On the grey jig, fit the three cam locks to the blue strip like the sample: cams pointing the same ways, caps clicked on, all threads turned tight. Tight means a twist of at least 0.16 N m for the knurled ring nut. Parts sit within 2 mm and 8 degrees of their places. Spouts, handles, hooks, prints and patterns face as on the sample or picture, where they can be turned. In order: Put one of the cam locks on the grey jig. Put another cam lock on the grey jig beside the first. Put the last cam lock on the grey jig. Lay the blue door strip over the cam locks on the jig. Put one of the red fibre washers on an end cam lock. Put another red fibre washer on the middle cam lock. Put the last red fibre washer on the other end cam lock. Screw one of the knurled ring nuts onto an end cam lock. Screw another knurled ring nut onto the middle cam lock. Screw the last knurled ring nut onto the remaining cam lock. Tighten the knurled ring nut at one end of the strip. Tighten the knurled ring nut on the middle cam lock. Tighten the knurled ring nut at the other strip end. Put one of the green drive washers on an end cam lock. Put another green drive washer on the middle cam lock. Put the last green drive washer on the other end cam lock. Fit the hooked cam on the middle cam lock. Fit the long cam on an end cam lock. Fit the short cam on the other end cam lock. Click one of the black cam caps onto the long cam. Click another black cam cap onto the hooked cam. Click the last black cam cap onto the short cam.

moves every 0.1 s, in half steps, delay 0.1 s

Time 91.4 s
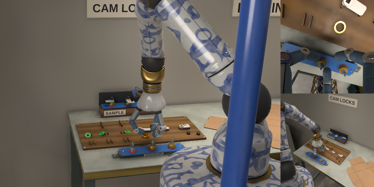C519 R512649567501600501596499529033t500475633i521512633m479512632e511527509

R494500533500398500500
R494500533500398500500
R492498533500398500500
R494498533500398500500
R493500531500398500500
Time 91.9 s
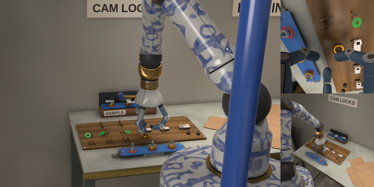C519 R510649576501600500533499595034t500475633i521513633m479512632e518527518

R494504528501408502500
R495508524501424502500
R498514516500446500500
R499520507500474500500
R499518503
